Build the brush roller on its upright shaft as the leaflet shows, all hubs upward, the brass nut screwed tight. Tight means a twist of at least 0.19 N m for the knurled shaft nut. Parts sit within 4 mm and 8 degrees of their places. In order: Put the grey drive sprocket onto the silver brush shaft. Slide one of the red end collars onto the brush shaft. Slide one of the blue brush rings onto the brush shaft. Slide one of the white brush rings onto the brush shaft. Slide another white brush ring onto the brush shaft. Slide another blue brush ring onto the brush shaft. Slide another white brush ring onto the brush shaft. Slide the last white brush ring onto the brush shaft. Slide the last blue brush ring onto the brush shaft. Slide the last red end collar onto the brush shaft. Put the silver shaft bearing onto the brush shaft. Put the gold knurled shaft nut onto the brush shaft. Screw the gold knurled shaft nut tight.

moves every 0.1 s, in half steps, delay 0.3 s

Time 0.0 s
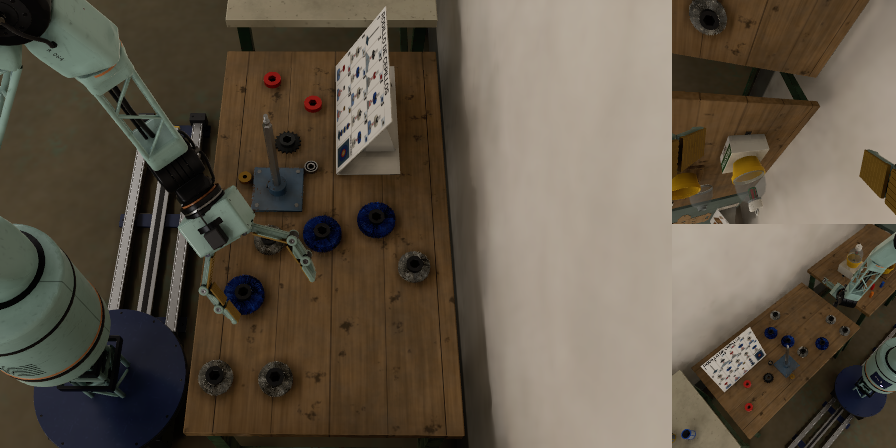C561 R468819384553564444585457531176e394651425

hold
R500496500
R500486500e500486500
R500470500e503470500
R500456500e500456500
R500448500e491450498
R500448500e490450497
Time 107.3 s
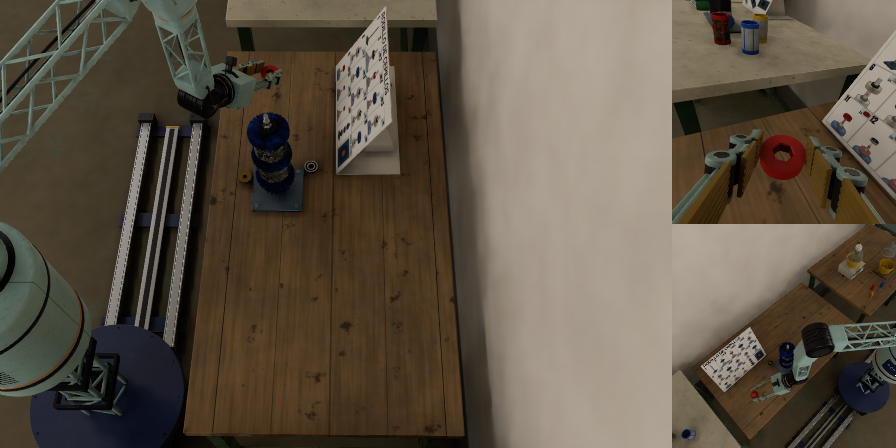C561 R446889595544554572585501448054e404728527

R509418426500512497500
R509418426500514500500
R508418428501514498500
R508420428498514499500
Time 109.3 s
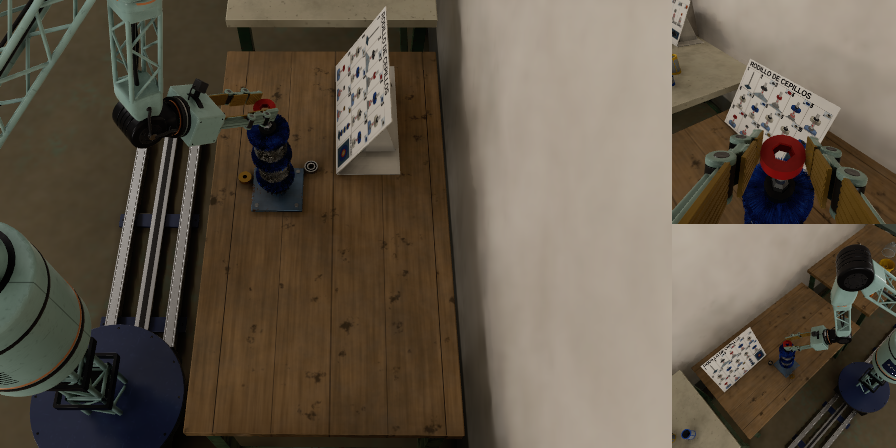C561 R452827513566554553562501422054e413666483

R500512500
R497524500
R499538502500500497500
R500544500
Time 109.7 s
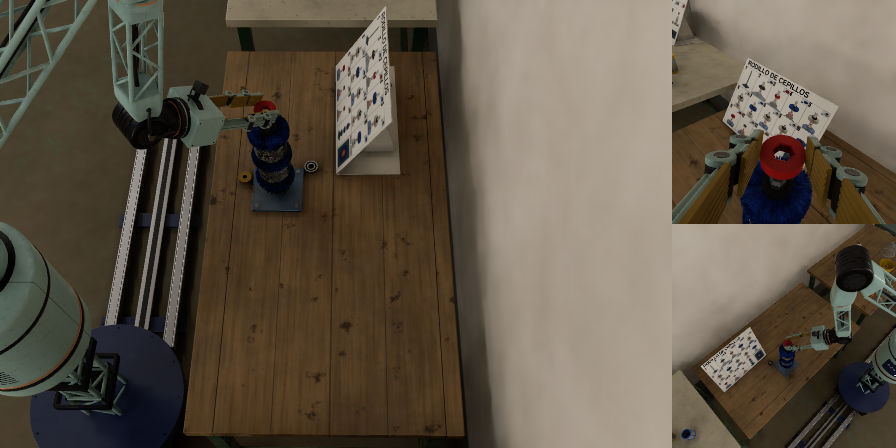C561 R453828513566554552562500422054e413666483

R500538500
R500528500
R498522499
R500520500
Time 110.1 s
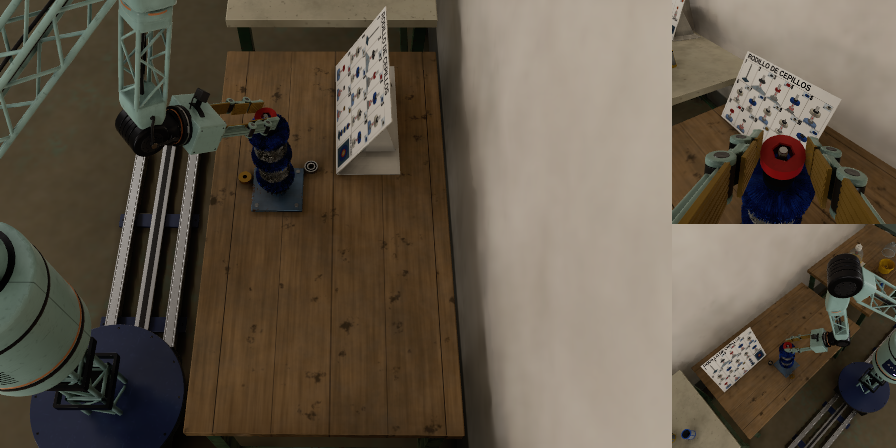C561 R452836513567553552562500422054e417675487

R500516500
R498512499500500500518
hold
R500502500
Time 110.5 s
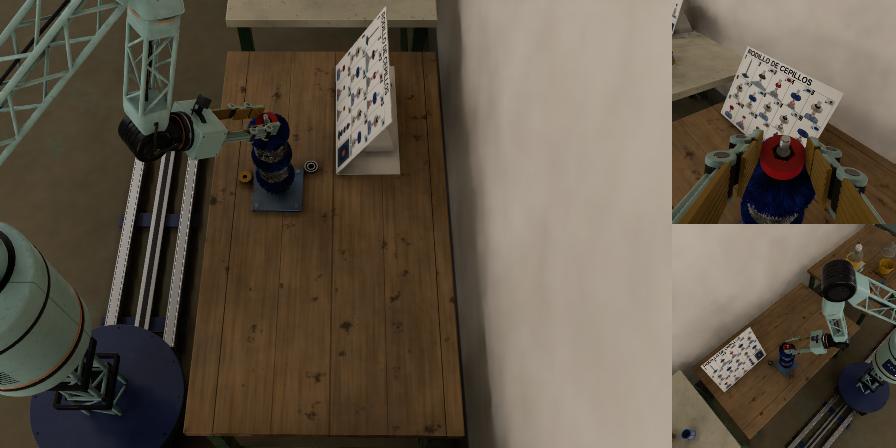C561 R452840513567553552562500422054e420681490

hold
hold
hold
R489496491499506502500
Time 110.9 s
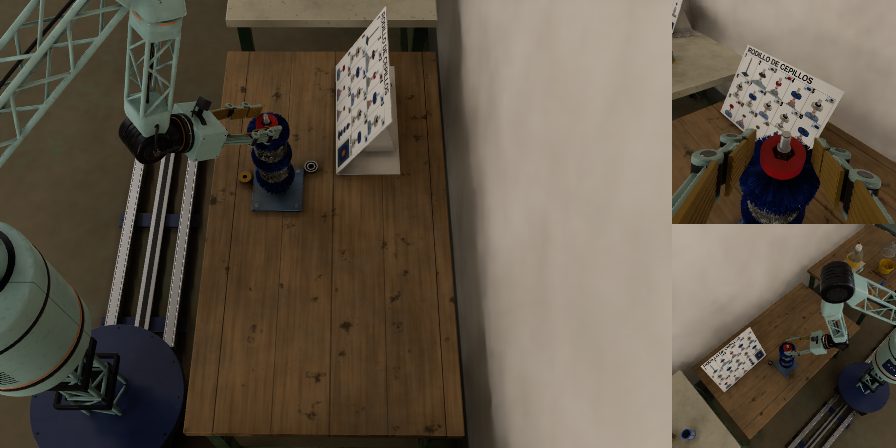C561 R452842513567553552562500422072e421683491

R478490486500512503500
R471488488500518500500
R474490495500520500500
R472492504497522500500
R471490505497524500500
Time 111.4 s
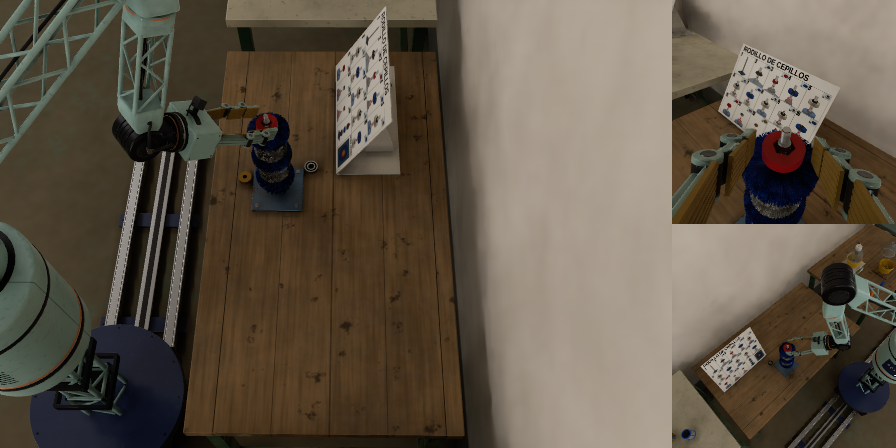C561 R449840511568554549558501418072e418682493

R467494513497524500500
R468496518497524500478
R467496523497526500500
R465496529496528502500
